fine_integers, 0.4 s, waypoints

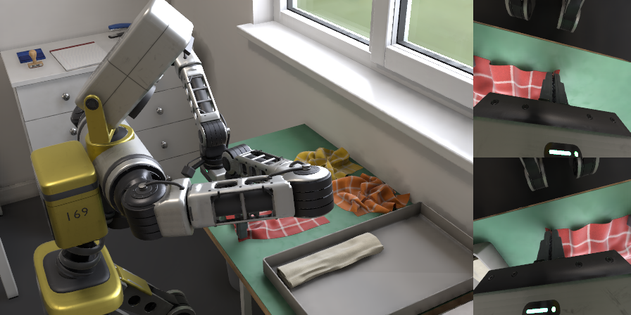R 302 -76 20, -1 0 -100, 1 100 0, 2. L 305 72 19, 0 0 -100, 1 100 0, 3. Base. Camera -151 -1078 875, 35 79 -50, 90 -44 -5
30197,-7564,1999,-143,-31354,-24,243,30482,7181,1875,-90,-31403,22,293,0,0,0

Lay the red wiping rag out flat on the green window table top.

30234,-7812,1276,-131,-31425,5,1343,30466,7451,1170,-94,-31454,-184,1294,-1,1,-3
